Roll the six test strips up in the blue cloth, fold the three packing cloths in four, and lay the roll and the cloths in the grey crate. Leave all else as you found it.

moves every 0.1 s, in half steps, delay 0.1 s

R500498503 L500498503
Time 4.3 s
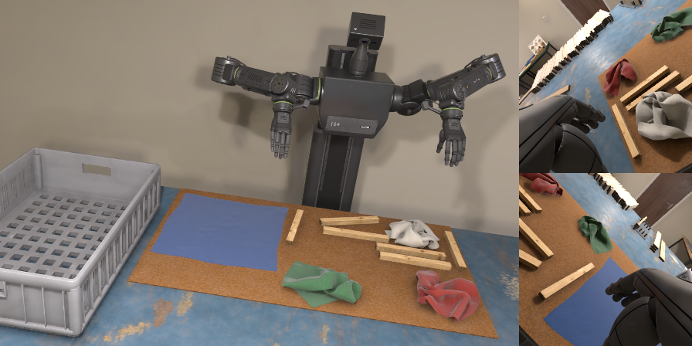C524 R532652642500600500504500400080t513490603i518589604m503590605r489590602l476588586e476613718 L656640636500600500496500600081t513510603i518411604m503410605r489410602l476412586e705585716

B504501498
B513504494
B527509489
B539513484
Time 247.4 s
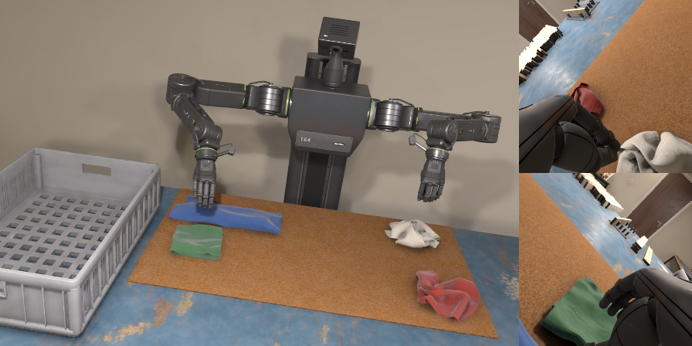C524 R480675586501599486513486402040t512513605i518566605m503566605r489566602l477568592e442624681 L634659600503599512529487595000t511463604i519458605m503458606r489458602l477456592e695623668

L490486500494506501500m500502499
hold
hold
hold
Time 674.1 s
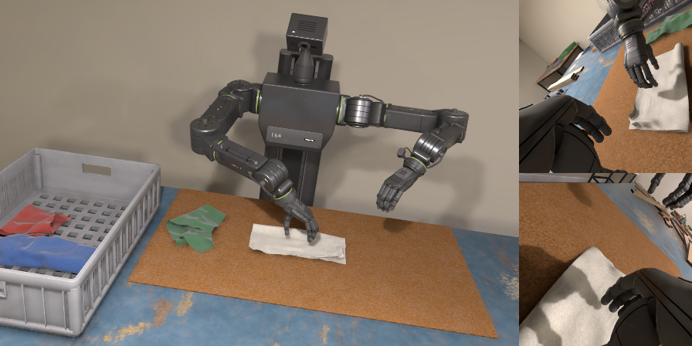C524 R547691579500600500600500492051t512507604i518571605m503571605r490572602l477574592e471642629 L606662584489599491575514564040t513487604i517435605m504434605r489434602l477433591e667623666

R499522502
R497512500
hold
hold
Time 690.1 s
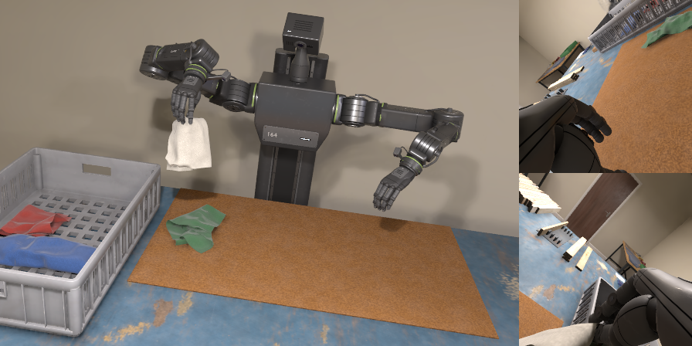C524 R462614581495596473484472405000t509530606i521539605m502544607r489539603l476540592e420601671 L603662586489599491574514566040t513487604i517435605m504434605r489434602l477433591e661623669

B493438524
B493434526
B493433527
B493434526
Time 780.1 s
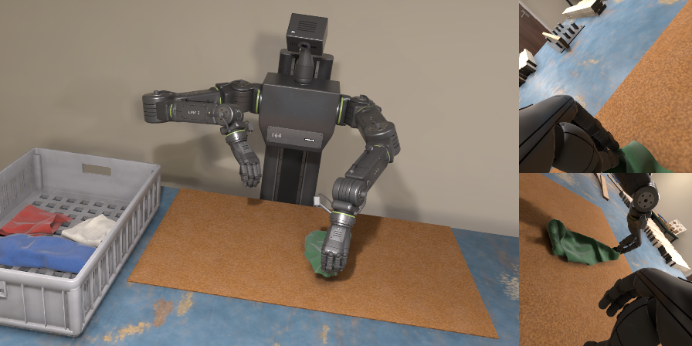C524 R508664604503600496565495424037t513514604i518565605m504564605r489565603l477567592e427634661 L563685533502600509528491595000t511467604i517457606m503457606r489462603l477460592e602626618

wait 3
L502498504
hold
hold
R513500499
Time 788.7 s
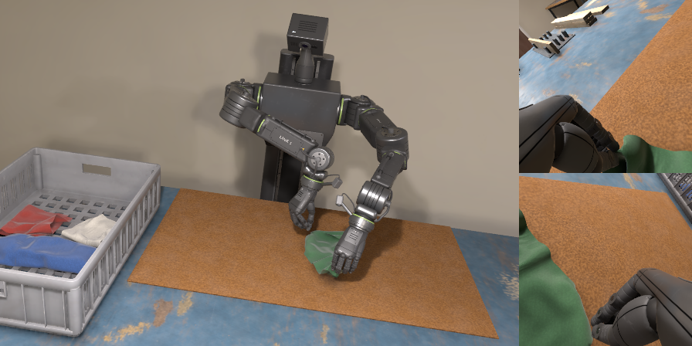C524 R553685581534594508419534452000t511533604i518540605m503541605r489542602l476544592e494617628 L570685535489598515541491591000t511467604i517457606m503457606r489462603l477460592e610630619

R498510499t500482500i501521501m500521500r500519500l500518500
R498512499t500483500i500519499r501514500
R498514499m501511500r501509500e500524497
R497514500t501496500i499505499r500506500l501506499
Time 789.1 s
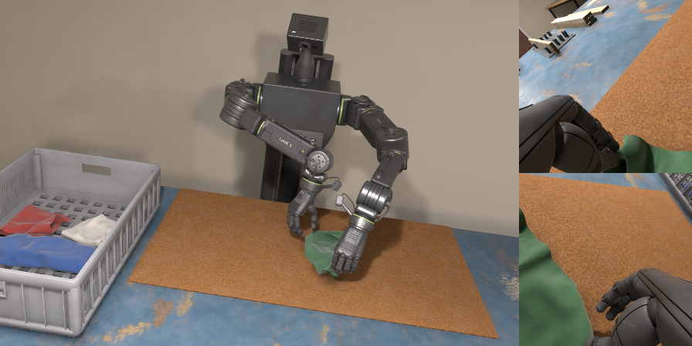C524 R553687581534594508419534452032t512517604i519561606m503561605r489560602l476561592e495618628 L570685535489598515541491591000t511467604i517457606m503457606r489462603l477460592e610630619

R497516500m500502500
R499516502t501500500i499500500
R500514503l500501500
R500512503
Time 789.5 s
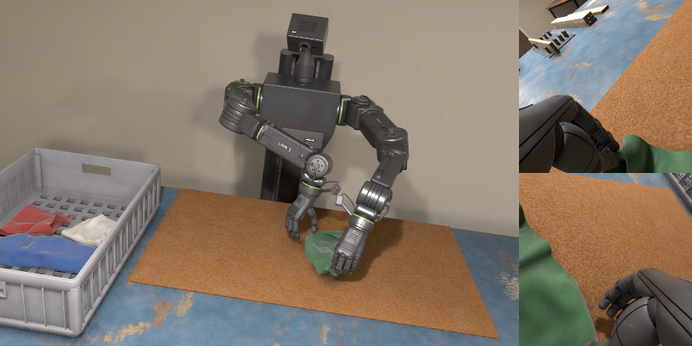C524 R553690581534594508419534452037t513514604i518564605m503564605r489564603l477566591e494621627 L570685535489598515541491591000t511467604i517457606m503457606r489462603l477460592e610630619

R500512503
R499512502
R498510503e498518499
R498508503
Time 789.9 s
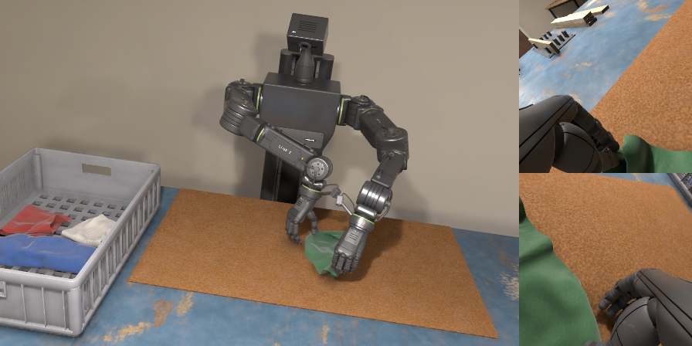C524 R553692581534594508419534452036t513515604i517564605m503564605r489564603l477566592e495623627 L570685535489598515541491591000t511467604i517457606m503457606r489462603l477460592e610630619

R498506503
R499504502
hold
R500502503
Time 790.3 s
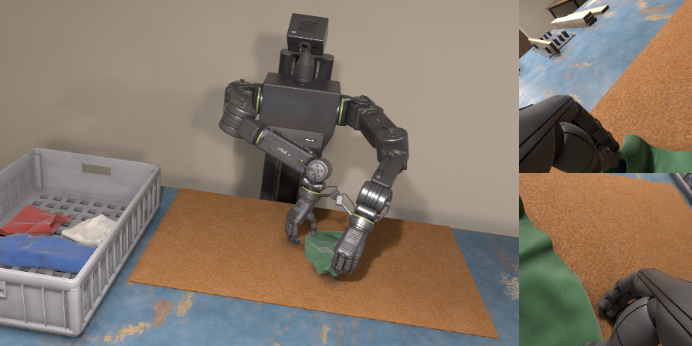C524 R553693581534594508419534452036t513515604i517564605m503564605r489564603l477566592e494625627 L570685535489598515541491591000t511467604i517457606m503457606r489462603l477460592e610630619

hold
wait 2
Rt500505500i500495500m500495500r500494500l500494500
R500500503
R502500504i500495500m500495500r500494500l500494500
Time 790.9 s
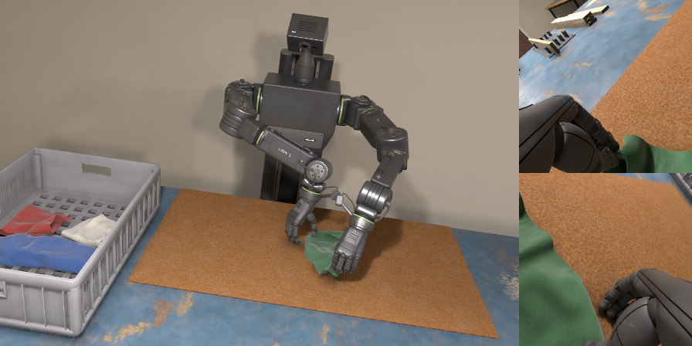C524 R553694581534594508419534452034t513515604i517563605m503563605r489563603l477565592e495625627 L570685535489598515541491591000t511467604i517457606m503457606r489462603l477460592e610630619

R502500504t500504500i500495500m500495500r500494500l500495500
R502500504i500495500m500495500r500494500l500495500
R502502504t500504500i500494500m500495500r500494500l500495500
R502502504t500504500i500494500m500495500r500494499l500495500
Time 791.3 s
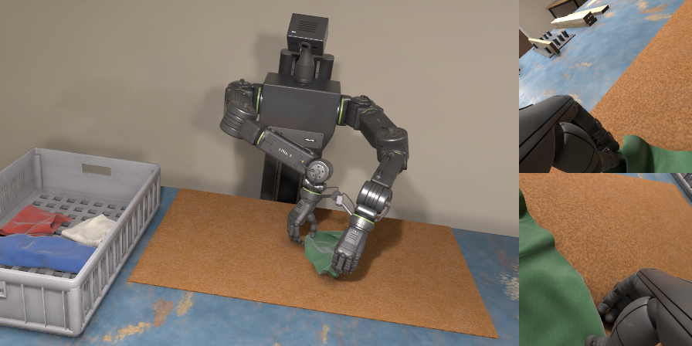C524 R554694581534594508419534452022t513521604i517556605m503556605r489555603l477557592e495625627 L570685535489598515541491591000t511467604i517457606m503457606r489462603l477460592e610630619

R503502502t500504500i500494500m500495500r500494500l500495500
R503500502t500504500i500494500m500495500r500494500l500495500
R502500504t500504500i500494500m500495500r500495500l500495500
R502500504t500505500i500494500m500495500r500494500l501495500
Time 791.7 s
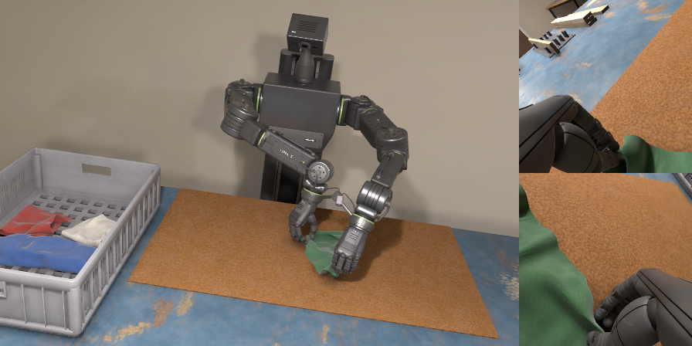C524 R555694581534594508419534452012t513525604i517549606m503550605r489548603l476551592e496626627 L570685535489598515541491591000t511467604i517457606m503457606r489462603l477460592e610630619

R502502504t500505500i500493499m500495500r500494500l501495500
R502502504t500505500i500493498m500494500r500494500l500495500
R502500504t500505500i500494498m500494500l500495500
R504500505t500506500m500494500l500495500
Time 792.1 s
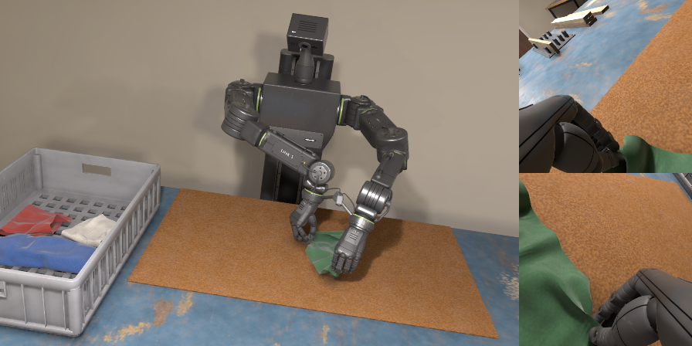C524 R555695581534594508419534452001t513529605i518543606m503543606r489540603l477544592e496626627 L570685535489598515541491591000t511467604i517457606m503457606r489462603l477460592e610630619

R505502503t500505499i500498499m500498499
Rt500510497i499494498m501497498
R503504502t501512496i499493497m501497498
R502504504
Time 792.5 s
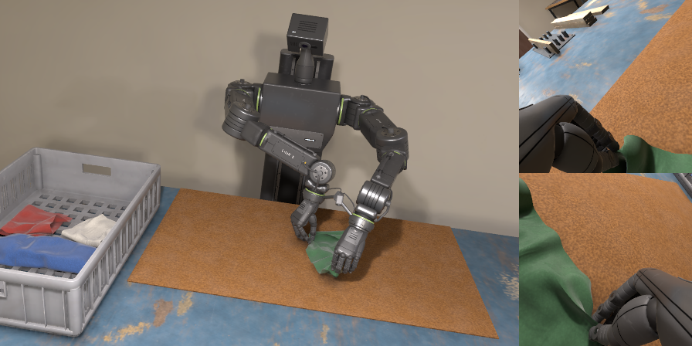C524 R556695582534594508419534452000t513530605i518543606m503541606r489538602l477540592e497626627 L570685535489598515541491591000t511467604i517457606m503457606r489462603l477460592e610630619

Rm500496498
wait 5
Rt501516494i499489496m501495497
Rt502524490i498486494m501493496
Rt502525489i498485493m501492496
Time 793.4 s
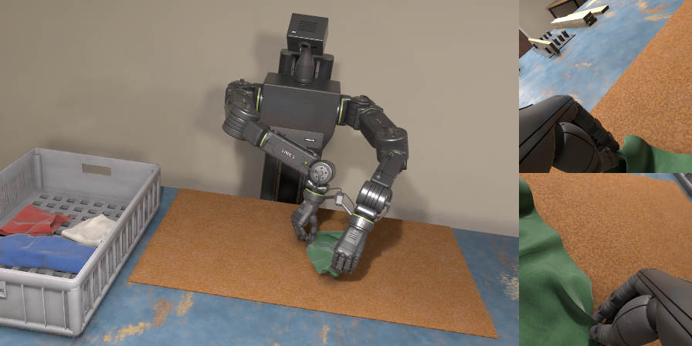C524 R556695582534594508419534452000t513531605i518543606m503541606r489538602l477539592e497626627 L570685535489598515541491591000t511467604i517457606m503457606r489462603l477460592e610630619

Rt502525489
Rt502525489i495487494
Ri496486494
hold
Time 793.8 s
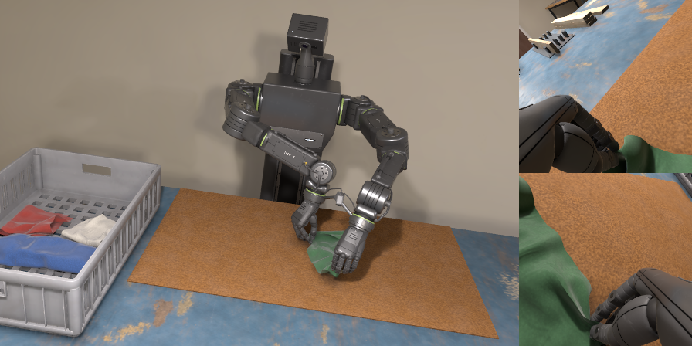C524 R556695582534594508419534452000t512532605i518542606m502540606r489538602l477539592e497626627 L570685535489598515541491591000t511467604i517457606m503457606r489462603l477460592e610630619

Ri498485493
Rt503525489m502492496
R500500503
R499492502499498502500t503525489i497485493
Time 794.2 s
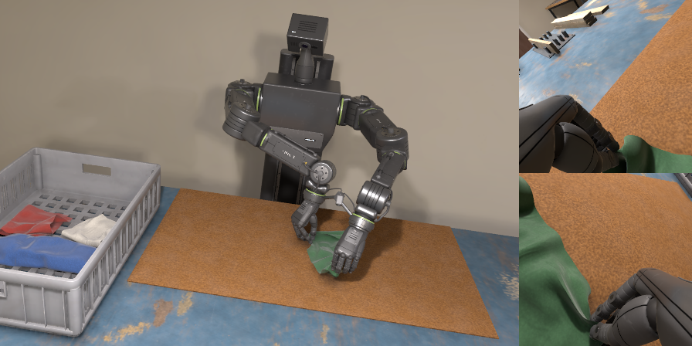C524 R556695582534594508419534452000t513532605i519542606m502540606r489538602l477539592e497626627 L570685535489598515541491591000t511467604i517457606m503457606r489462603l477460592e610630619

R499480502497496505500
R497468500495492507500e508470503
R500460500494490508500e511460505
R498456499493490510500e513458506 L499498504
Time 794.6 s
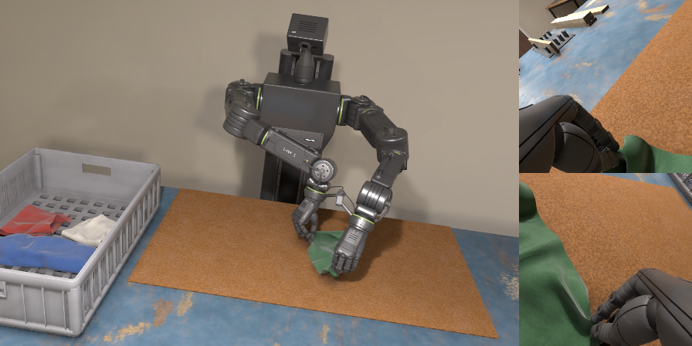C524 R556692582532594508419531450000t512533605i519543606m502540606r489538602l477539592e498624627 L570685535489598515541491591000t511467604i517457606m503457606r489462603l477460592e610630619

R498456499493490510500e514458508
R498458499493490510500e514462508
R498460499494492508500e511466508
R499466502495492507500e510472507
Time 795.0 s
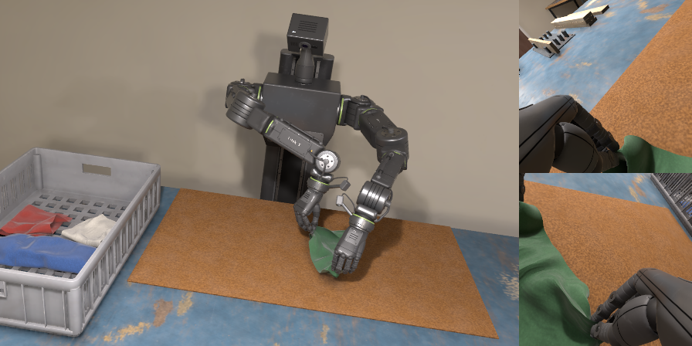C524 R556685581526596506421525444000t512533605i519543606m502540606r489538602l477539592e500616628 L570685535489598515541491591000t511467604i517457606m503457606r489462603l477460592e610630619

R499472502497494505500
hold
R497492500
hold
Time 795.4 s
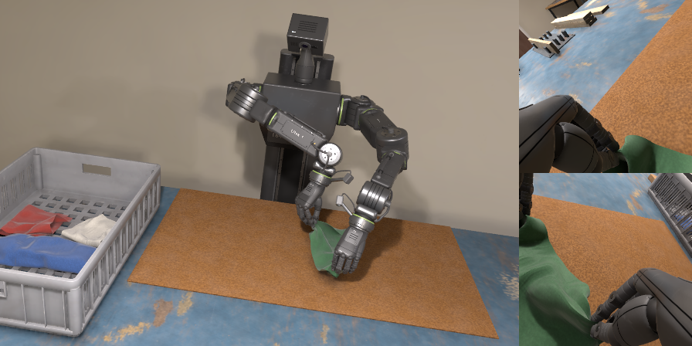C524 R556681581523597504422521440000t512533605i519543606m502540606r489538602l477539592e501612630 L570685535489598515541491591000t511467604i517457606m503457606r489462603l477460592e610630619

hold
hold
hold
R498498503
hold
R496498502
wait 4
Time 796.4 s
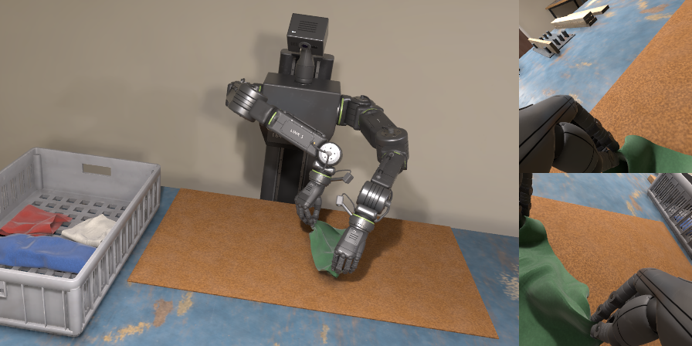C524 R556680580523597504422521440000t512533605i519543606m502540606r489538602l477539592e501612630 L570685535489598515541491591000t511467604i517457606m503457606r489462603l477460592e610630619

hold
R493490503498496503500 L501488506497500500500
R487480501497490505500 L501478508494500501500
R478464499491482509500 L505462513490500500500
R472450498490474510500 L504450518487500501500
R468440497486470512500 L508438520487500501500
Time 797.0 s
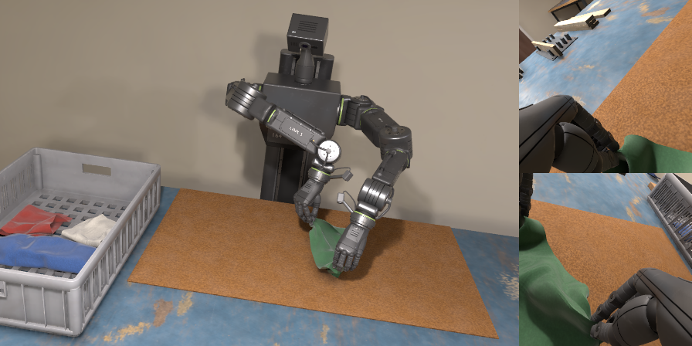C524 R554678580520598504425518436000t512533605i519543606m502540606r489538602l477539592e499610630 L570683536489599512541493591000t511467604i517457606m503457606r489462603l477460592e614627620

R465438497488466514500e472440519 L507432522486500502500
R462438498487466515500e479424529 L508430523484500501500
R462436495487466515500e479424534 L508430523484500501500
R460436494486466512500e469440530 L507430525484500501500e535454523
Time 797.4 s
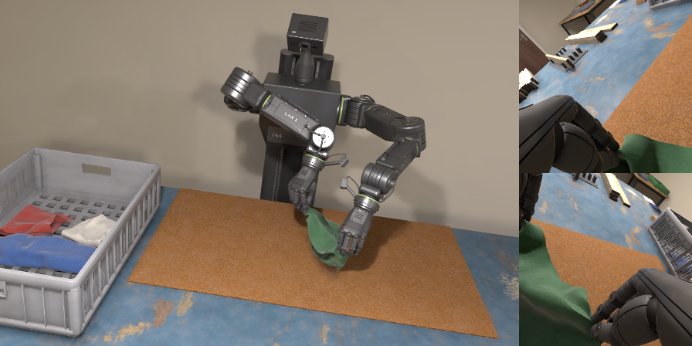C524 R548668579512599499438507422000t512533605i519543606m502540606r489538602l477539592e494600633 L572672538488599504541501591000t511467604i517457606m503457606r489462603l477460592e623620623

R460436491486466512500 L503430524484500501500
R458438487486466512500 L498430523486500500500
R458438483486466510500 L498430523486500500500
R458438480486466510500e437486517 L497430525487498501500
